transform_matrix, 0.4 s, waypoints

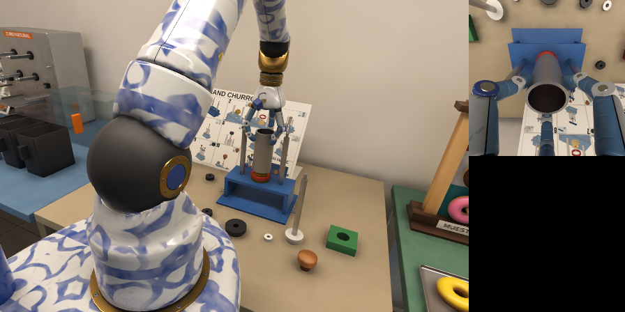R 557 -1 216, -1 0 -100, 51 86 -1, 48, tips 0 -31 145, 27 17 145, -28 17 146. Base. Camera -162 -204 511, 83 34 -44, 40 -91 5
matrix: -0.861 0.508 -0.008 0.557 0.508 0.861 -0.004 -0.001 0.005 -0.008 -1.000 0.216; gripper: 0.048; thumb: 0.000 -0.031 0.145; index: 0.027 0.017 0.145; middle: -0.028 0.017 0.146
base: 0.000 0.000 0.000

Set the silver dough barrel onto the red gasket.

matrix: -0.861 0.508 0.011 0.555 0.508 0.861 -0.001 -0.002 -0.011 0.005 -1.000 0.216; gripper: 0.033; thumb: 0.000 0.009 0.121; index: -0.019 -0.011 0.106; middle: 0.018 -0.013 0.106
